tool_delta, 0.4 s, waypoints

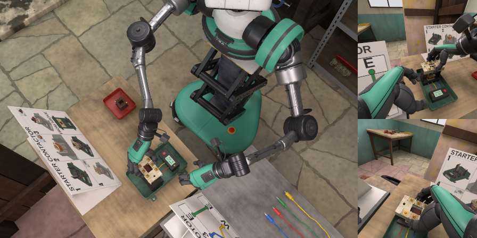R -131 1284 366, 26 92 -30, -76 0 -65, 50, tips 15 13 124, 21 78 125, 4 78 126, -13 78 122, -28 77 109. L 20 1253 353, -36 82 44, 76 -1 64, 50, tips 15 -14 124, 23 -79 125, 6 -79 125, -10 -40 66, -22 -39 60. Base. Camera 2217, -1 92 40, 100 1 0

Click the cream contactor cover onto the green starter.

R497501505500501499486t500525495i500489498m500492498r501498499l500499500 L500499500500500500501t500500500i500500500m500499500r500500499l501500499
